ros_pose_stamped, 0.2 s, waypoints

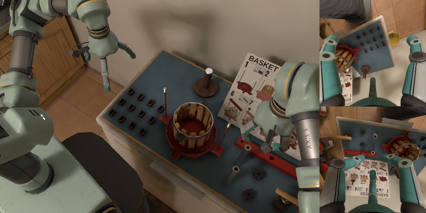R 488 -286 362, 0 0 -100, 23 97 0, 44, tips 0 -30 146, 26 15 146, -26 15 147. L 376 215 342, -1 0 -100, -28 96 0, 142, tips 0 89 143, 77 -45 143, -77 -44 143. Base. Camera 105 -305 990, 36 38 -85, 70 -72 -3
right_pose: {position: {x: 0.4882, y: -0.2863, z: 0.3624}, orientation: {x: 0.118, y: 0.993, z: 0.000, w: 0.000}}
right_gripper: {position: 0.0441}
right_thumb: {thumb_x: 0.0000, thumb_y: -0.0303, thumb_z: 0.1462}
right_index: {index_x: 0.0258, index_y: 0.0146, index_z: 0.1463}
right_middle: {middle_x: -0.0261, middle_y: 0.0152, middle_z: 0.1468}
left_pose: {position: {x: 0.3762, y: 0.2152, z: 0.3416}, orientation: {x: 0.142, y: -0.990, z: -0.002, w: 0.003}}
left_gripper: {position: 0.1421}
left_thumb: {thumb_x: 0.0000, thumb_y: 0.0890, thumb_z: 0.1431}
left_index: {index_x: 0.0772, index_y: -0.0446, index_z: 0.1433}
left_middle: {middle_x: -0.0770, middle_y: -0.0441, middle_z: 0.1431}
base: {forward: 0.0000, left: 0.0000, turn_left: 0.000}

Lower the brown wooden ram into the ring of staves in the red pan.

right_pose: {position: {x: 0.4875, y: -0.2856, z: 0.3629}, orientation: {x: 0.118, y: 0.993, z: 0.000, w: 0.000}}
right_thumb: {thumb_x: 0.0000, thumb_y: -0.0295, thumb_z: 0.1457}
right_index: {index_x: 0.0255, index_y: 0.0154, index_z: 0.1460}
right_middle: {middle_x: -0.0263, middle_y: 0.0148, middle_z: 0.1461}
left_pose: {position: {x: 0.3755, y: 0.2158, z: 0.3418}, orientation: {x: 0.142, y: -0.990, z: -0.001, w: 0.002}}
left_thumb: {thumb_x: 0.0000, thumb_y: 0.0898, thumb_z: 0.1428}
left_index: {index_x: 0.0769, index_y: -0.0441, index_z: 0.1434}
left_middle: {middle_x: -0.0772, middle_y: -0.0441, middle_z: 0.1430}
base: {forward: -0.0007, left: 0.0000, turn_left: 0.104}
